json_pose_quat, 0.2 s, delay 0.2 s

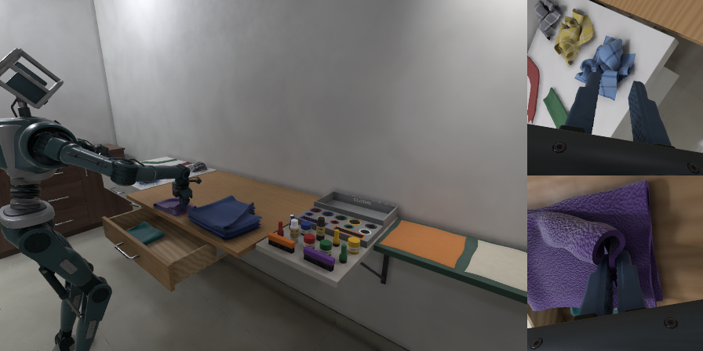R 513 -336 860, 13 34 -93, 0 -94 -34, 6. L 443 261 1003, 79 -19 -58, -61 -29 -74, 29. Base. Camera -189 -1526 1403, 71 64 -29, 66 -75 -1
{"right": {"position": [0.513, -0.336, 0.860], "rotation": [0.175, -0.982, 0.010, -0.064], "gripper": 0.006}, "left": {"position": [0.443, 0.261, 1.003], "rotation": [0.199, -0.690, 0.562, -0.411], "gripper": 0.029}, "base": [0.000, 0.000, 0.000]}

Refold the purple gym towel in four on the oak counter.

{"right": {"position": [0.514, -0.345, 0.858], "rotation": [0.145, -0.988, 0.009, -0.060], "gripper": 0.023}}
